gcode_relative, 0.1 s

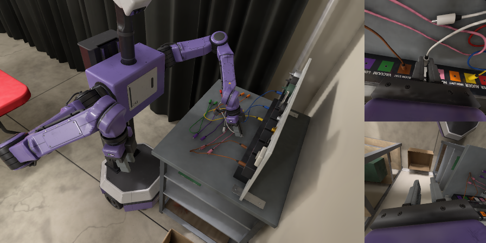R 382 -358 1073, 14 6 -99, -39 92 0, 27. L 578 204 852, 46 2 -89, -4 100 0, 12. Base. Camera 700 -607 1674, -34 61 -72, 82 56 8

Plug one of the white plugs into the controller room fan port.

T2 G91 G1 X0.0 Y0.0 Z0.0 A0.0 B0.0 C0.0 S0.4
